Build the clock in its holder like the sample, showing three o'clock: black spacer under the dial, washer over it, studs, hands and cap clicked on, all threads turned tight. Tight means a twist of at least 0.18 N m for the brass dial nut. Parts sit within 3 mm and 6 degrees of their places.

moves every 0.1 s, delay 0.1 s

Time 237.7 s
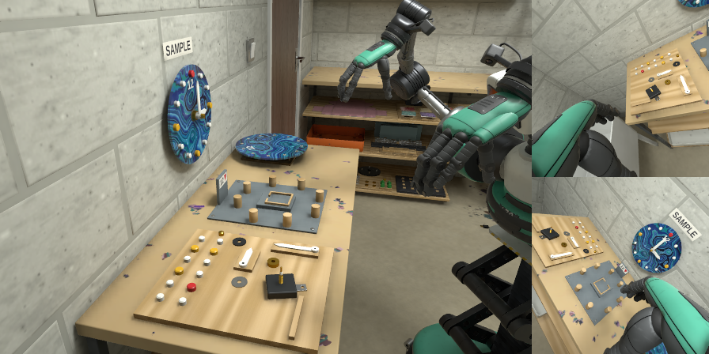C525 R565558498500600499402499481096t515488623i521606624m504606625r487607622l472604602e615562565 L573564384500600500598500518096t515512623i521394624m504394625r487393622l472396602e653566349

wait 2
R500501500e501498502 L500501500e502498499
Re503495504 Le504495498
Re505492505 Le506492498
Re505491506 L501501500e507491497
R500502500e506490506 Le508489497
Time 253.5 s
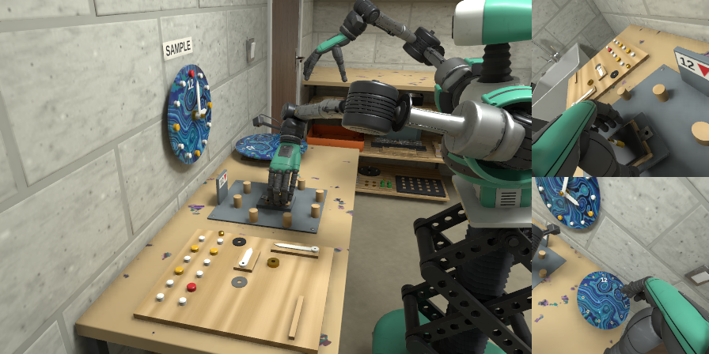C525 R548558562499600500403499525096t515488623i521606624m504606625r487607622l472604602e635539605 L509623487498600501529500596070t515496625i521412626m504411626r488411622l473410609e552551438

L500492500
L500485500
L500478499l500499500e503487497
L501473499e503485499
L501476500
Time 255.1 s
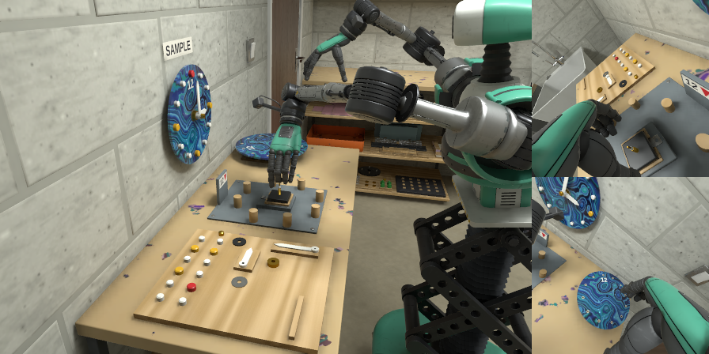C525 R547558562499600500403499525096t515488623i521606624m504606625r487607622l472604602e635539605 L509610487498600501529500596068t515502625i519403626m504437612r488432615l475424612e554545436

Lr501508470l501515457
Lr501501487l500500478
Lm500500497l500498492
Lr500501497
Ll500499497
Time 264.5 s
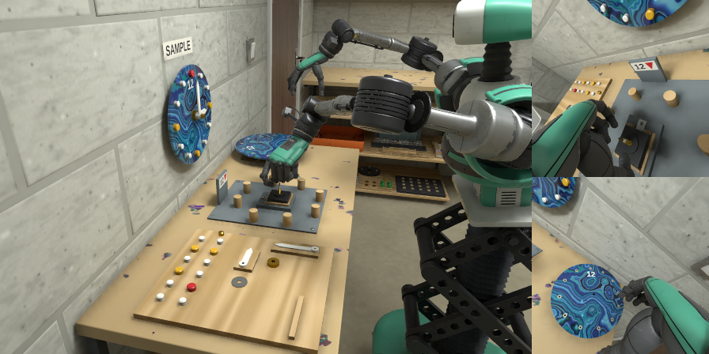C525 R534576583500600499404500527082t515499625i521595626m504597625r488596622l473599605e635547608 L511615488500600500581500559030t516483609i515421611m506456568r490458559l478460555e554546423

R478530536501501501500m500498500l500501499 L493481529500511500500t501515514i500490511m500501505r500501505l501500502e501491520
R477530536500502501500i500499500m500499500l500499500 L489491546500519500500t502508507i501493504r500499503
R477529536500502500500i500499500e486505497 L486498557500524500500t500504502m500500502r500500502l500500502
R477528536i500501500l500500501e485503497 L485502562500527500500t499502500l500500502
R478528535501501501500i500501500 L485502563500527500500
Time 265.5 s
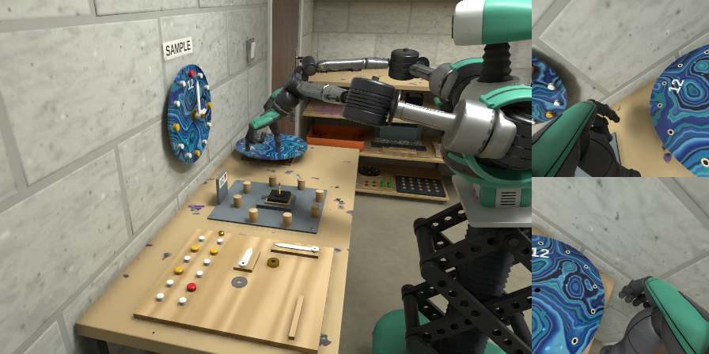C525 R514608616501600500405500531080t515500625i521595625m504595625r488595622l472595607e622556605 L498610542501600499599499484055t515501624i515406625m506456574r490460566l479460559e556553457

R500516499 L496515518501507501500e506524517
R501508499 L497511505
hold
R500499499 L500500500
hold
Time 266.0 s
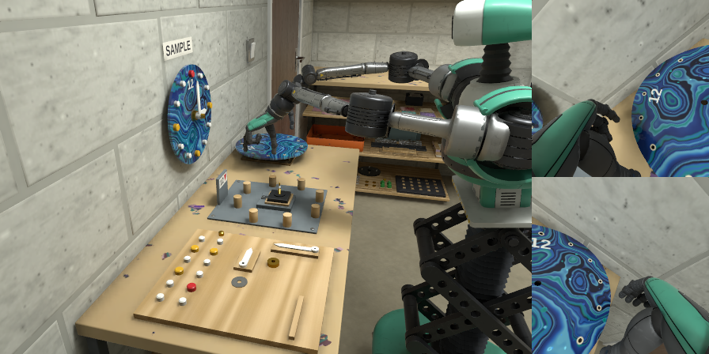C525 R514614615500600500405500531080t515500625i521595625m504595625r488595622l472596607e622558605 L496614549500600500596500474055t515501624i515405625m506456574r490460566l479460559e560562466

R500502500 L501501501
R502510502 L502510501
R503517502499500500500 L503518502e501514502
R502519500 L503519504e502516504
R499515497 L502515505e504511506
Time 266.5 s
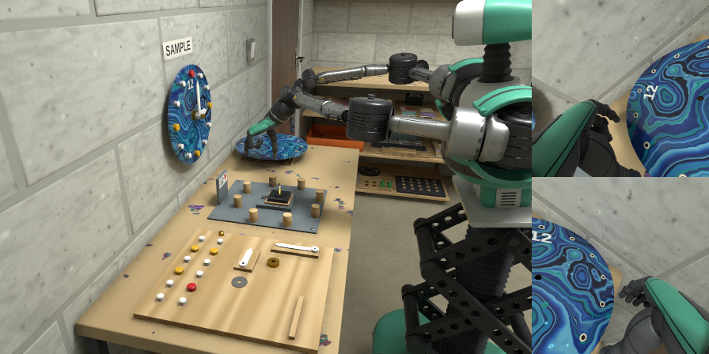C525 R515619616500600500405500531080t515500625i521595625m504595625r488595622l472596607e622559605 L497619550500600500596500474055t515501624i515405625m506456574r490460566l479460559e560565467

R499509494 L502509506
R498501492 L503502507
R499500492 L504500508
R498500491 L503499508
R498499492t503499500i502499500 L503499507t504499500
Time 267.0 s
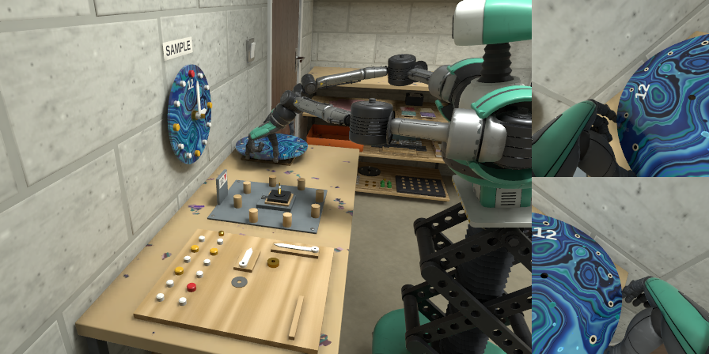C525 R514622614500600500405500532080t512500624i519595625m504595625r488595622l472596607e621561605 L498622553500600499597500474056t511501624i514405625m506456574r490460566l479460559e562568471

Rt505499500 Lt507499501i502501501
Rt506499500i503498500
Rt507499500 Lt510498501i503502501
Rt508499500i504498501 Lt509498501
R498497494 L503497505t507498501i502502501m500500499
R498494494t509500501 L503494505t506498501r500500499l500500499
R499491494t509500501i505498501 L503491505501501499500
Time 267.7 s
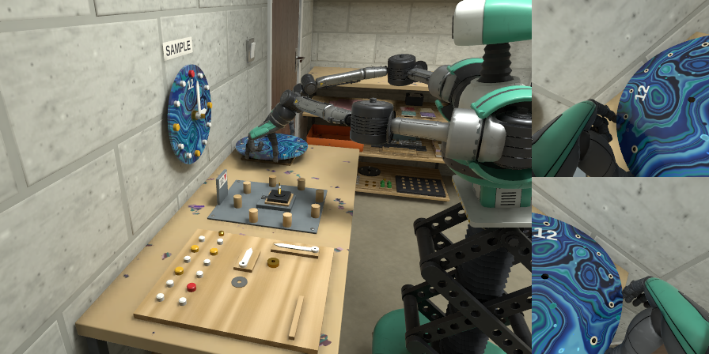C525 R514622613500600500405500532081t512499624i519595625m504595625r488595622l472596607e621560605 L497622553499600499597500474057t509502624i513404625m506456574r490460566l479460559e563568472

R500487494500500501500t510500500i505498500 L503488505501502499500i502502500m500500499
R501480493500502501500i505498500 L502481505501503500500
R503474490499504500500t504502500i502500500 L500474504501505500500
R505470478499505500500t502502501i501499500e504484500 L499471494501507500500
R507471465500506500500t502502501e505485500 L498472481501508500500
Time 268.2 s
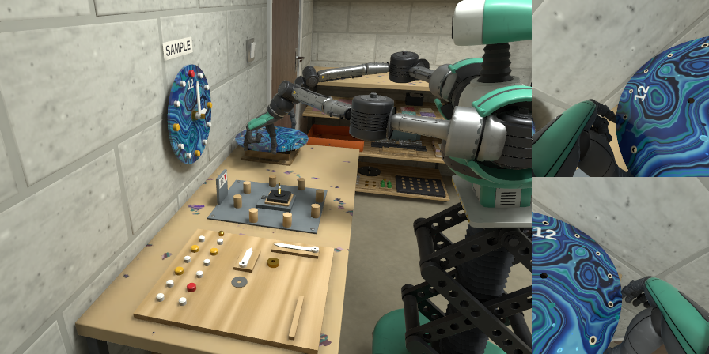C525 R516613612500600500407500537081t512499624i520595625m504595625r488595622l472596607e623558606 L496613553500600500595500470057t508502624i512404625m506456573r490460565l479460558e563565472

R508480452500507500500e501489499 L497480468501509500500
R509491445500508500500 L497490461501509499500e479494448
R509496443500508500500 L497496459500509499500e484497449
R509498443499508500500 L498498459500510499500e489500450
R509498443499507500500 L498498459501510499500e493501451
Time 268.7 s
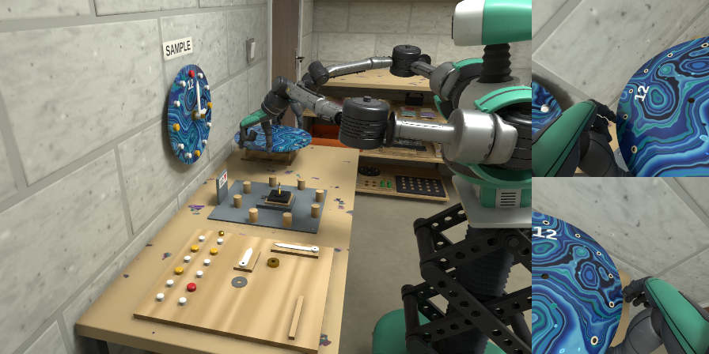C525 R521607588500600501414500551080t510500624i519595625m504595625r488595622l472596607e623553605 L493607533499600499590500456057t508502624i512405625m506456573r490460565l479460558e553561448

R509497443500507500500 L498498459501509499500
R509497442500508500500 L498498459500509500500
R509498442500508500500 L499499459500510499500
R509498443500507501500 L499499460500510499500
R508498443500507501500 L499498460501509499500
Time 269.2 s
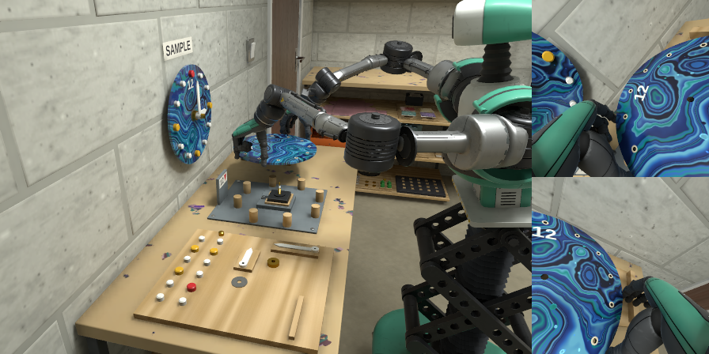C525 R526607560500600501423500563080t510500624i519595625m504595625r488595622l472596607e613549599 L490607510500600500582500442057t509502624i512404625m506456573r490460565l479460558e551563423

R508498442499508500500e468490471 L499498460501509499500e508501464
R508497442499508500500 L499499460500510499500e510500466
R508497442500508501500 L499498460500510500500
R507497442500508501500 L499499461500509499500
R507498443500508500500 L500499461500509499500
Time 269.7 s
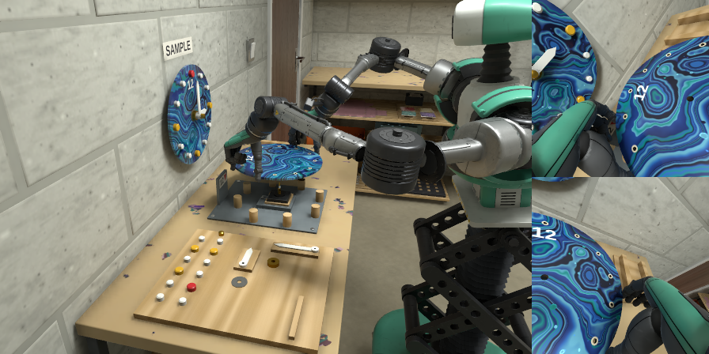C525 R531607531500600500433500574080t510500624i519595625m504595625r488595622l472596607e597545584 L488607488499600500572501430057t510502624i512404625m506456573r490460565l479460558e556565405

R506498444500507500500 L500499462500509499500
R506500450500506501500 L501500467500508499500
R504501460499505501500 L502502474500507499500
R502505476499503501500 L503506486
R500508489 L503509496
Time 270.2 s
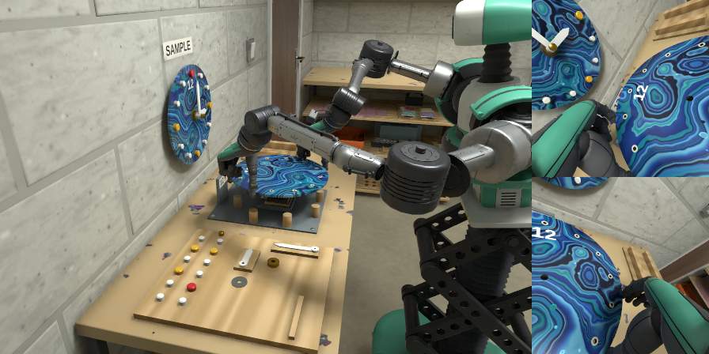C525 R534608507500600500442500582080t510500624i519595625m504595625r488595622l472596607e585545564 L486608469500600500562500422057t510502624i512404625m506456573r490460565l479460558e561567393

R499506496 L504507502
R498501498 L504502503
hold
hold
R499499499500501500500 L502501506500502499500
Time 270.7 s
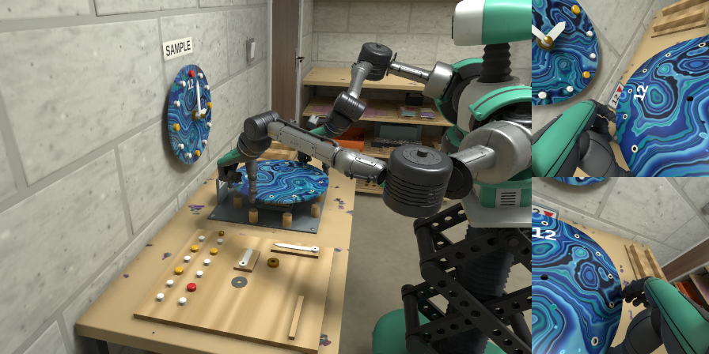C525 R534611506500600500443500582080t510500624i519595625m504595625r488595622l472596607e584547561 L486611468500600500562500422057t510502624i512404625m506456573r490460565l479460558e562568392

R499501500499502500500 L501503509500504499500e496499507
R499501500499502500500 L502502508e497497505
hold
L504499504
hold
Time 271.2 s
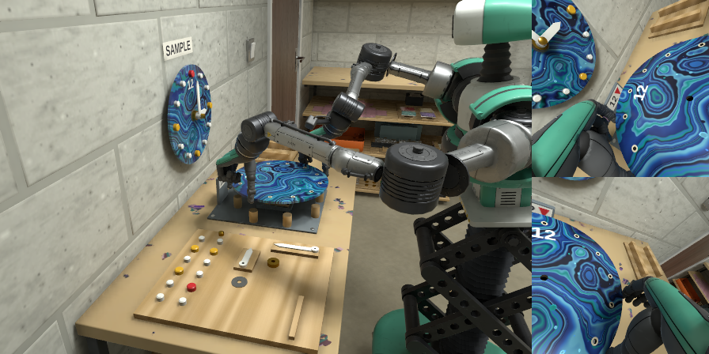C525 R535612507501600499445501584080t510500624i519595625m504595625r488595622l472596607e584547561 L486612470500600500560499420057t510502624i512404625m506456573r490460565l479460558e561568394

hold
R498501499 L504502504
R499505499 L504506504
R499509499 L504510504
R498510498 L504511503
R498509498 L504510503
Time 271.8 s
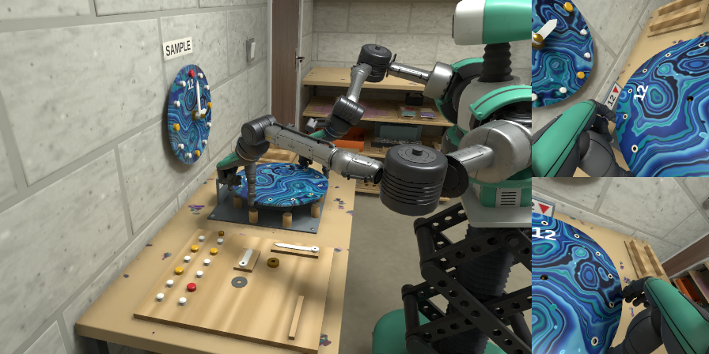C525 R535614507501600499445501584080t510500624i519595625m504595625r488595622l472596607e583548561 L486614470500600500560500420057t510502624i512404625m506456573r490460565l479460558e561569394

R498507498 L504508503
R499507499 L504509504
R499508499 L504510504
R498508499 L504508504
R498506498 L504506504
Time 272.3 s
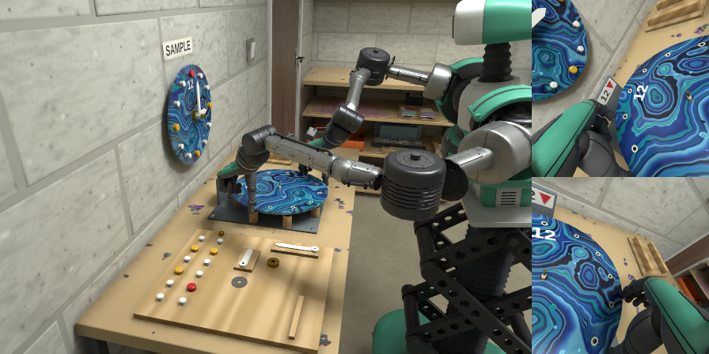C525 R535619507501600500445501584080t510500624i519595625m504595625r488595622l472596607e583551561 L486620470500600500560500420057t510502624i512404625m506456573r490460565l479460558e561571394

L504503504
hold
hold
R502499502i502499501 L499500500500501499500r500500499
R507498506t505500501 L495500497t505499501i503501501
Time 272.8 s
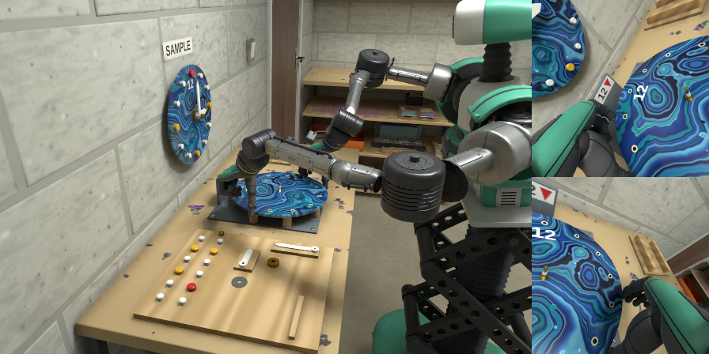C525 R535621507501600499445501584080t510500624i519595625m504595625r488595622l472596607e582552560 L486622470500600500560500420057t510502624i512404625m506456573r490460565l479460558e561572394

R509498508t504499500i501501500m500501500r500502500l500501499 L492499495t504500501i502500501m500500501r500500501l500500501
R510499508t501497500i500502500m500502500l500502499 L491498494t502501500i501498500m500500502
Rr500502500 L494499496
Ri500501500
R501499500
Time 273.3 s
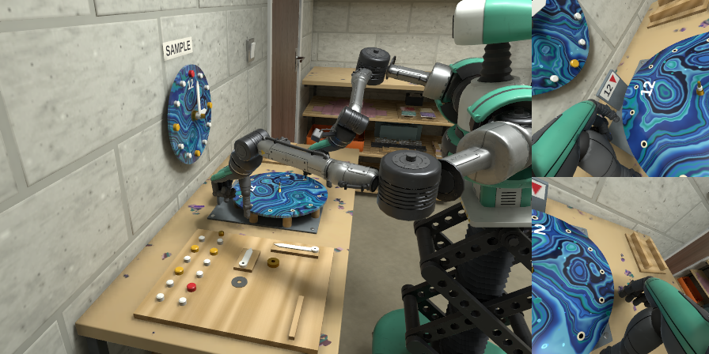C525 R539621510500600499445501584084t515497625i521596626m504596625r488597622l472598606e584551564 L482621468501600500559499420058t515503625i515403625m506456574r490460566l479460559e560572396

hold
R500498500t500502500i500498500m500497500r500497500l500502499 L501497500t500498500i500504500
R500490500t500504500i500496500m500495500r500495500l501500500 L501489500t500493500i500509497
R500481500500499500500i500496500m500495500r500495500l500501500 L500480497500499500500t501490495i500513490
R499477502501496501500t500503500i500496500m500495500r500495500 L501477487500494500500t500489488i501513483
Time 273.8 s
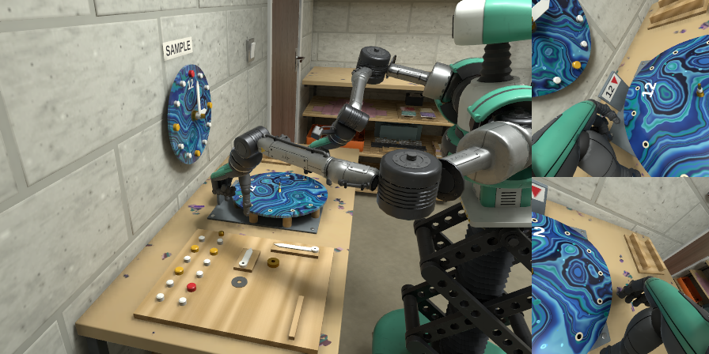C525 R539618510501600499445501583078t515500625i521593626m504593625r488593622l472599605e584550565 L482619468501600500560499420049t515498624i515411623m506456575r490460566l479460559e560572395

R497478504501490502500t500503500i500496500m500495500r500495500l500498501 L502481475500488500500t501489483i501510486
R496485505502479504500t500503500i500496500m500495500r500495500l500496502 L503489459500478501500t500491487i500503493e518490471
R497492504502469506500t500503500i500496500m500495500r500495500l500496502 L505497446500470500500t500495493i500503498e527491464
R498497504502463508500t500503500i500496500m500495500r500495500l500496502 L506500439500467500500t500497498i500502500e530494465
R497497505501461509500t500503500i500496500m500495500r500495500l500496502 L505500439500466501500t500500499m500500499
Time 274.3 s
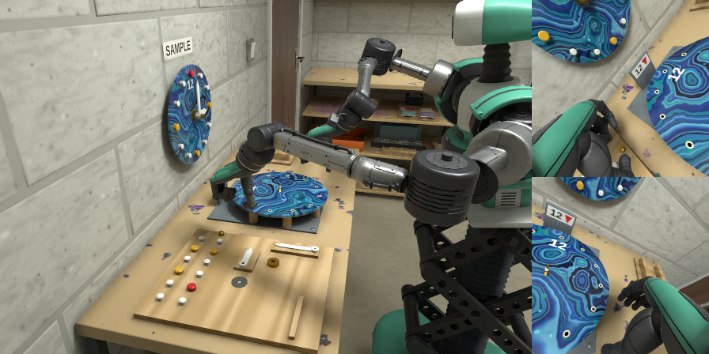C525 R537610512493600501419494559067t515504625i521587626m504585625r488586622l472595607e589545572 L484613448501600500584499446028t516483607i516424607m506456575r490460566l479460559e568567384

R497499506499461509500t500503500i500496500m500495500r500495500l500496501 L505501439499465500500i500502500r500500499l500500499
R497499507497461509500t500503500i500495500m500495500r500495500l500495501 L505501439499465500500t500499500i500501500r500500501l500501500
R496500507496461509500t500503500i500495500m500495500r500495500l500496500 L505501439500465500500r500500499
R495500506495460508500t500504500i500495500m500495500r500495500l500499499 L505503441500467500500t501499500m500500501r500500501
R495501505494460507500t500504500i500495500m500495500r500495500l499501499e532506524 L505513451499474500500t500499500
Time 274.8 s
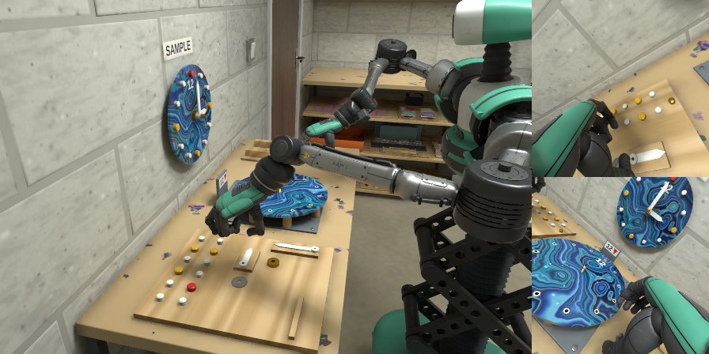C525 R534609514479597489403478492055t515508625i521580626m504577625r488578622l473584611e606547593 L486613416500600501600500507026t516482606i516426608m506456574r490460565l479461559e582566371

R493502505492463507500t500504500i500495500m500495500r500495500l499503498e523499515 L503522464499483500500
R489504500488477510500t500504500i500495500m500495500r500495500l499503498e512515510 L501523481499491500500
R486507494484491512500t500505500i500495500m500495500r500495500l499504498e505539510 L500517494
R488512490483497512500t500505500i500494500m500495500r500495500l499508498e504558509 L500514501
R490511491484499511500t500505500i500494500m500495500r500495500e508565505 L500509501
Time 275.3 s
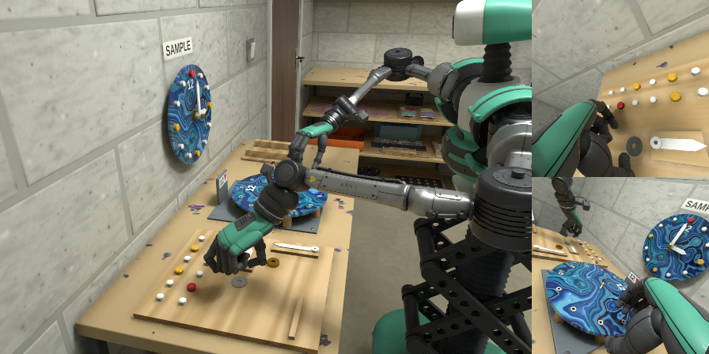C525 R529612513472588462421456457040t515515625i521572626m504569625r488569622l473583611e616556602 L488623403500600500596500529025t516481606i516426608m506456575r490460566l479461559e587567368

R492510491486500510500t500506500i500494500m500495500r500495500
R495507495490501507500t500506500i500494500m500495500r500495500
Rt500506500i500494500m500495500r500495500
Rt500505500i500494500m500495500r500495500
R498501500t500505500i500494500m500495500r500495500
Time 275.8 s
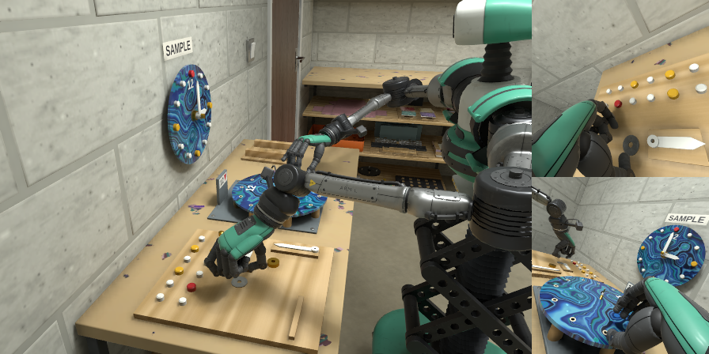C525 R526615509462577448428440465022t515524625i521562626m504561625r488561622l472590609e620580603 L488624403500600500596500528025t516481606i516426608m506456575r490460566l479461559e586568368

Rt500505500i500494500m500495500r500495500
Rt500505500i500494500m500495500r500495500
Rt500505500i500493500m500494500r500495500
Rt500505500r500495500
Rt500505500
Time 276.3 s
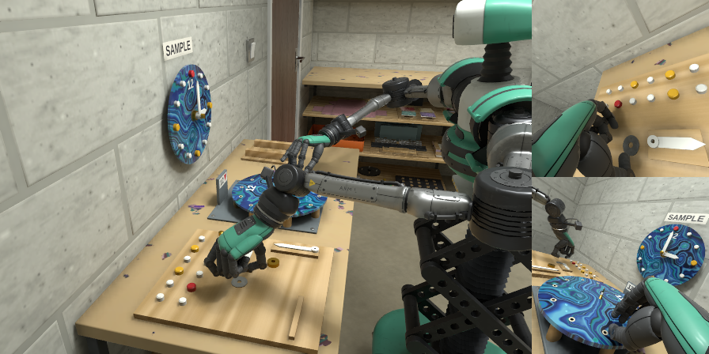C525 R526615509462576448427440466005t515532625i521553626m504552626r488554622l472590609e619580603 L488624403500600500596500528025t516481606i516426608m506456575r490460566l479461559e586568368

Rt500505500 L500504501
Rt500505500 L500512501
Rt500505500 L500516501
Rt500506500 L500515500
Rt500502499i500499499m500499499 L501509500
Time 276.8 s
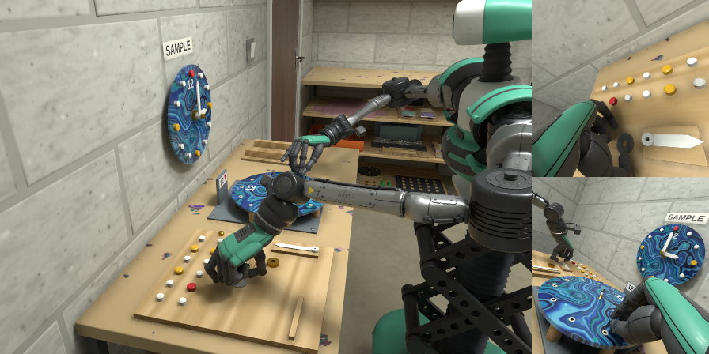C525 R526615509462576448427440466000t515539625i521551626m504551626r488551622l472590609e619580603 L487629403500600500596500528025t516481606i516426608m506456575r490460566l479461559e586568369

Rt500502499 L501504500
hold
hold
Lt500498500i500502500
Lt501496500i501505500
hold
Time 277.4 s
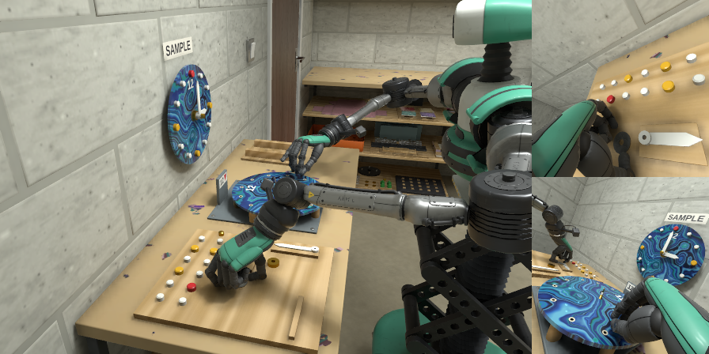C525 R526615509462576448427440466000t515540625i521552625m504550625r488551622l472590609e619580603 L488631403500600500596500528023t516480606i517427607m506456575r490460566l479461559e586569369

Li500504501
Li500504501
Lt500497500i500504501
Lt500497500i501505500
Lt500496500i500505500
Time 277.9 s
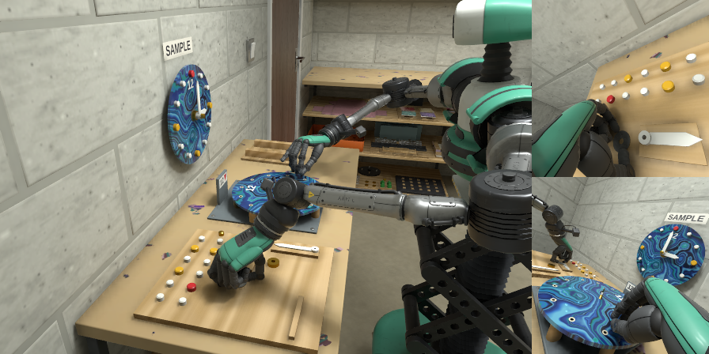C525 R526615509462576448427440466000t515540625i521552625m504550625r488551622l472590609e619580603 L488631403500600500596500528016t517476606i517433608m506456575r490460566l479461559e586569369

Lt500499499i500502499m500500499
Lt500497498i501504498m500500497r500500498l500499498
L500501500t500496498r500500497l501500497
L500496500m500500497r500500497l501499497
L500490500m500500497r500500497l501499497
L500478500i501505498m500500497r500500497
L500468502m500500497r500500497l500500498
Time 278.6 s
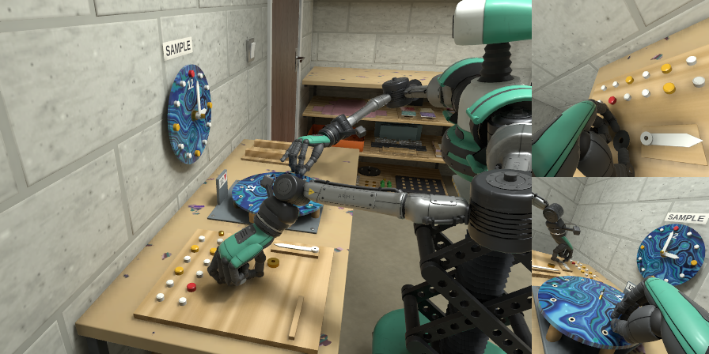C525 R526615509462577448427440466000t515540625i521552625m504550625r488551622l472590609e619580603 L488628403500600500596500528015t517475607i518433608m506456570r490460562l479460555e586569369

L503460512
L507460525m500500497r500500497l500500498
L511473541e490493506
L514490553m500500497r500499498l500499498
L515498560
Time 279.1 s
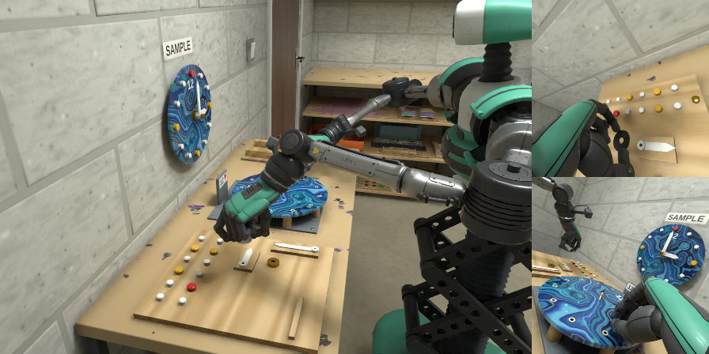C525 R526615509462576448427440466000t515540625i521552625m504550625r488551622l472590609e619580603 L491612416500600500596501528015t517475607i518433608m506456565r490460558l479460553e584566370

L515501561
L515500560m500499498r499499499l500499499e474500522
L516500559501500500500e473498526
L516500559e473499529
L516500560r500499499e472501534
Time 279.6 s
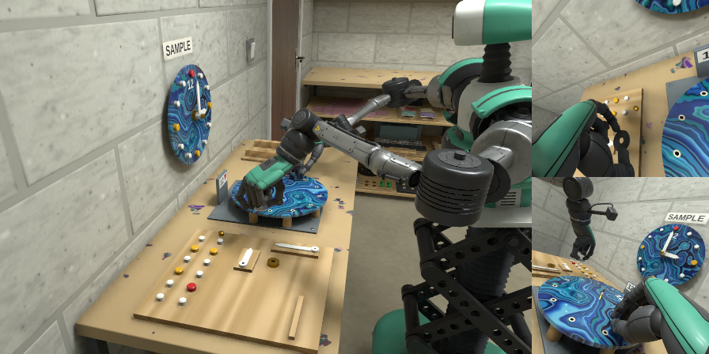C525 R526615509462577448427440466000t515540625i521552625m504550625r488551622l472590609e619580603 L499612448500600500596500528016t517475607i518433608m506455562r490458557l478458551e571566380

L516500560e473501537
L516500559e475501540
L515500556e478500542
L514501551e482501541
L510504536e489502529
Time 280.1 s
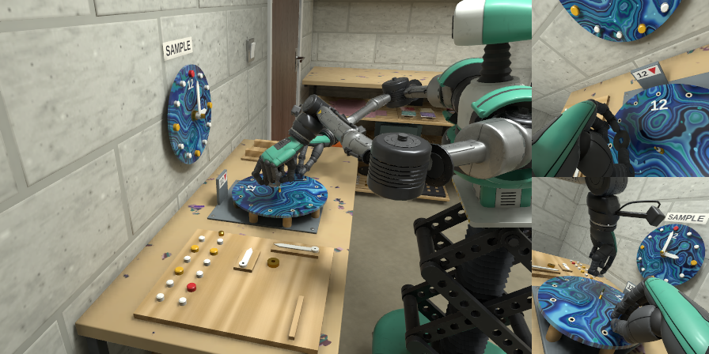C525 R526615509462577448427440466000t515540625i521552625m504550625r488551622l472590609e619580603 L508612479500600500596500528016t517475607i518433608m506455562r490458556l478458551e557566401

L506508520
L502507507
hold
hold
hold
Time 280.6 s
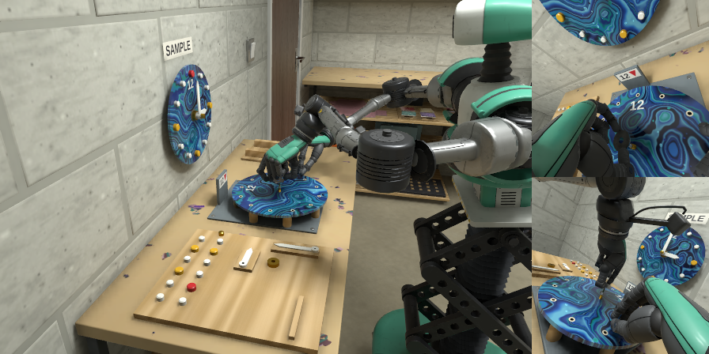C525 R526615509462577448427440466000t515540625i521552625m504550625r488551622l472590609e619580603 L510615487500600500596500528016t517475607i518433608m506455562r490458556l478458551e554567410

hold
L502500501
L503500502
L503501502
L502502501
L501508501
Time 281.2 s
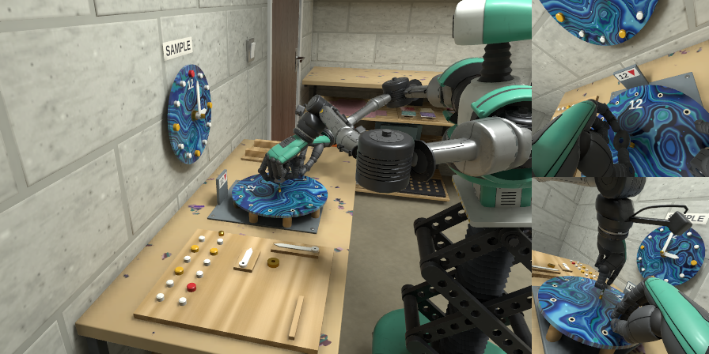C525 R526615509462576448427440466000t515540625i521552625m504550625r488551622l472590609e619580603 L511615487500600500596500528016t517475607i518433608m506455562r490458556l478458551e554567410

L501513500
L501514500
L500512500
L500511500
L501510500
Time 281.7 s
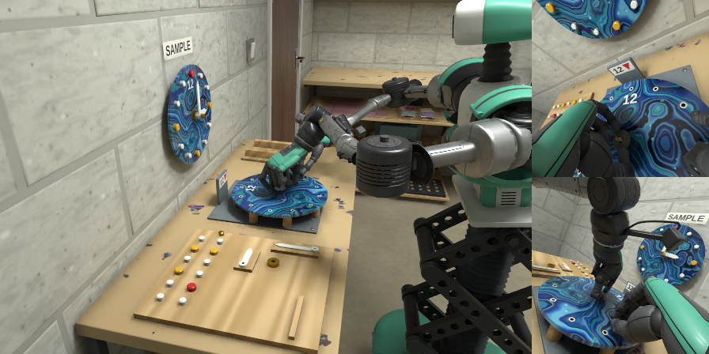C525 R526615509462576448427440466000t515540625i521552625m504550625r488551622l472590609e619580603 L511621487500600500596500528016t517475607i518433608m506455562r490458556l478458551e554570410

hold
L500501500
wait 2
Lt500499499i500503499
Lt500501500i500501500
Li500499500
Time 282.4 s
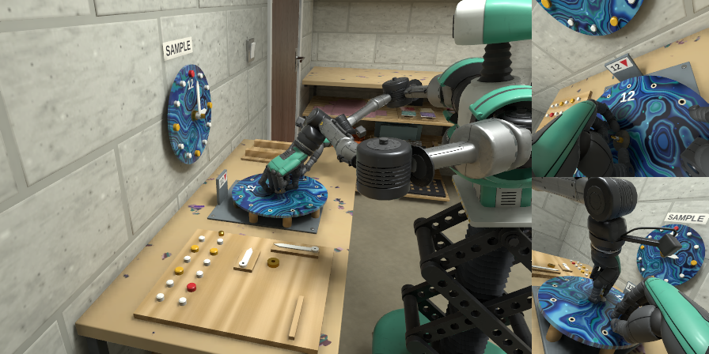C525 R526615509462576448427440466000t515540625i521552625m504550625r488551622l472590609e619580603 L511623487500600500596500528016t517475607i518433608m506455562r490458556l478458551e554571410

Lt500502500i500498500
Lt500503500i500497500
Li500497500
hold
Li500498500
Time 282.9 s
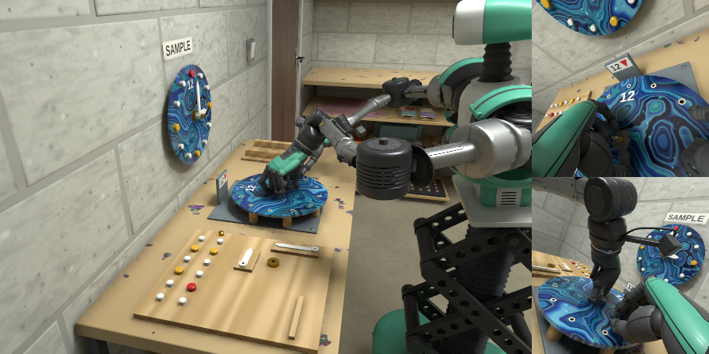C525 R526615509462576448427440466000t515540625i521552625m504550625r488551622l472590609e619580603 L511623487500600500596500528020t517478606i518430607m506455562r490458556l478458551e554571410

hold
L500499500t499500500
L500493500i499499501
L500482500m500500501r500500501l500500501
L500475494500503500500t500499500i499500500m500501505r500500503l500502504e501487493
L499475485500508500500m500502507r500501503l500501503
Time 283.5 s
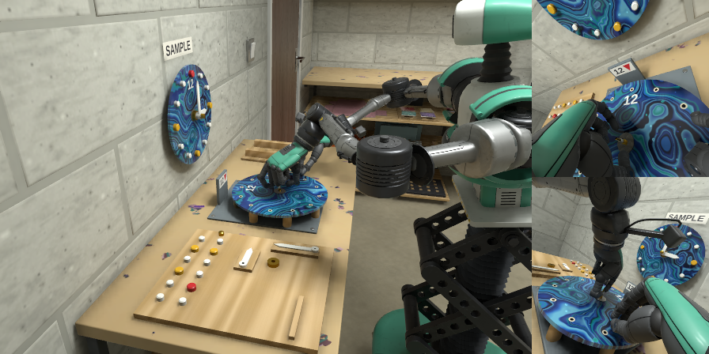C525 R526615509462576448427440466000t515540625i521552625m504550625r488551622l472590609e619580603 L511618487500600500596500528021t516478606i517428608m506455563r490458557l478458551e554570410

L497481468500517500500i500501500m500502508r500502507l501502505
L494491450500528499500m500500506l501500503
L494499438500536499500m500499504l500500503
L494502434500539499500r500500502l500500502
L495502435500539499500m500500501r500500502
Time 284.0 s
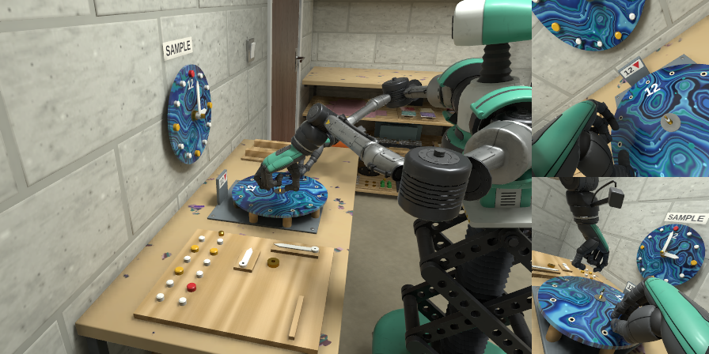C525 R526615509462576448427440466000t515540625i521552625m504550625r488551622l472590609e619580603 L509613465501600500598499483019t517477606i517429608m506456573r490460564l478460557e566567386

L495502439500537499500m500500501
L494502442500535500500l501500501
L494502444501534500500
L494502445501534499500
L495509451501530500500
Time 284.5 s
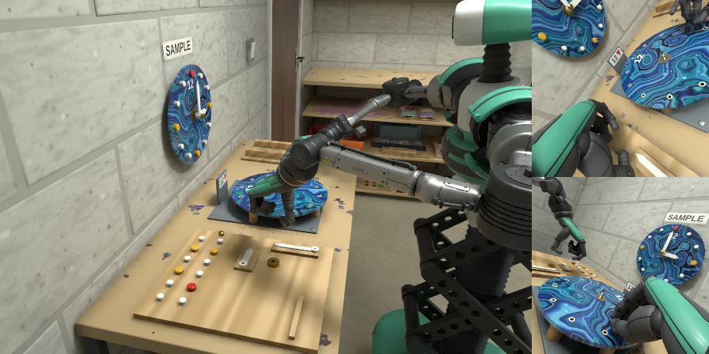C525 R526615509462576448427440466000t515540625i521552625m504550625r488551622l472590609e619580603 L505614433500600500568500427019t517477606i517429608m506456574r490460566l479460559e589566367

L496520459500524500500
L498525475500515500500
L500525491
L501516499
L501506500
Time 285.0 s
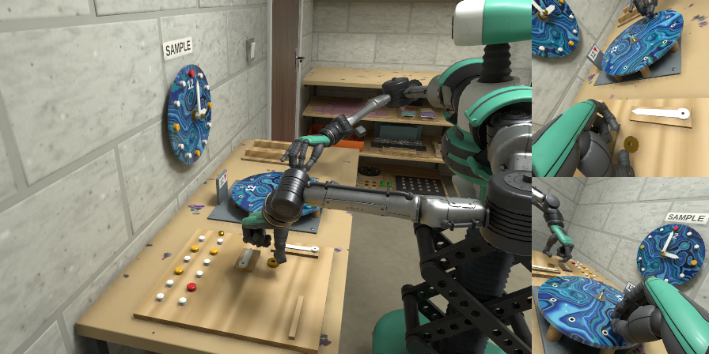C525 R526615509462577448427440466000t515540625i521552625m504550625r488551622l472590609e619580603 L504624418500600501544500410019t517477606i517429608m506456574r490460566l479460559e590568366

hold
L500500500
hold
L501506500
L502514501
L502516500
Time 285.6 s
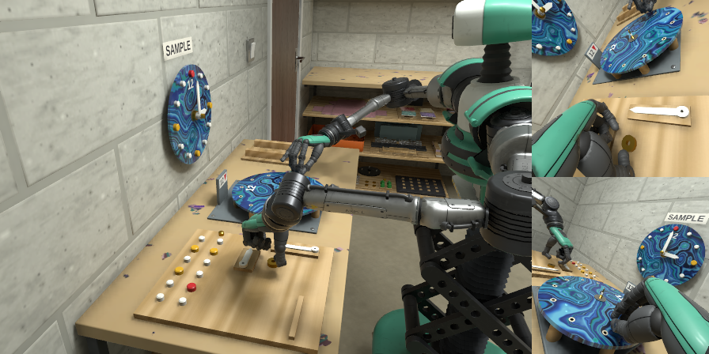C525 R526615509462576448427440466000t515540625i521552625m504550625r488551622l472590609e619580603 L504626418500600500544500410019t517477606i517429608m506456574r490460566l479460559e590568366

L501513500
L500507500
Le499497500
hold
Li500499501
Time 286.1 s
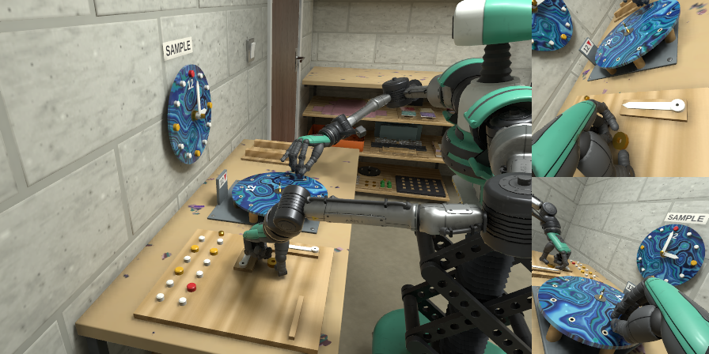C525 R526615509462576448427440466000t515540625i521552625m504550625r488551622l472590609e619580603 L504631418500600500545500410019t517477606i517430607m506456574r490460566l479460559e589569367

hold
Lt500498500i500501501
Lt501495500i501504501
hold
Li500505501
Lt500498500i500505500
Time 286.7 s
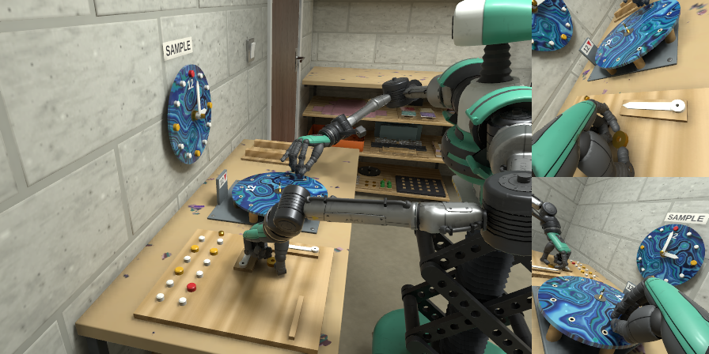C525 R526615510462576448427440466000t515540625i521552625m504550625r488551622l472590609e619580603 L504631418500600501545500410013t517473606i518433607m506456574r490460566l479460559e589568367

Lt500501500i499500500
Lt500500499i500501499m500500499r500500499
Lt500497498i501503498m500500497r500500497l500500498
Lt500496498i501505498
L500496500499499500500m500500497r500500497l500500497
L500491500499497500500t500496499i501506499m500500497r500500497
